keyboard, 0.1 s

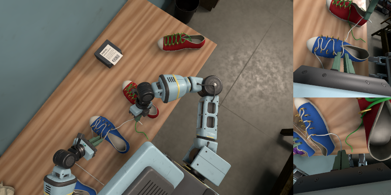R -36 1049 84, -19 84 -51, 71 48 52, 1. L -232 1048 -21, 52 77 37, 75 -20 -63, 11. Base. Camera 1175, 1 98 19, 100 -1 0

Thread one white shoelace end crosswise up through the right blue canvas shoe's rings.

R> x1 L> d1 w2 k3 q3
